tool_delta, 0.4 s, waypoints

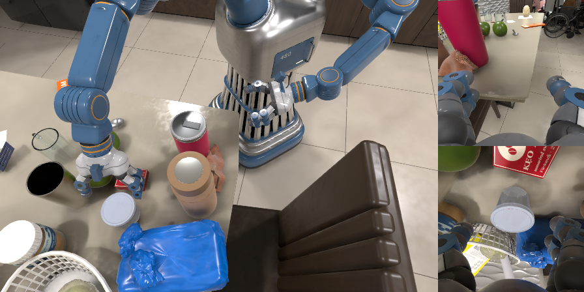R -279 566 209, -3 91 -42, 100 7 6, 100, tips 0 -62 116, 15 60 118, -15 61 118. L 75 605 484, -96 25 -9, -9 0 100, 94, tips 0 59 116, 15 -57 118, -15 -57 117. Camera 682, -4 87 49, 100 4 0

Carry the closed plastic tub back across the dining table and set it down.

R508505432500500500501t500500500i500501500m500500500 L500500500500500500501t500500500i500500500m500500500
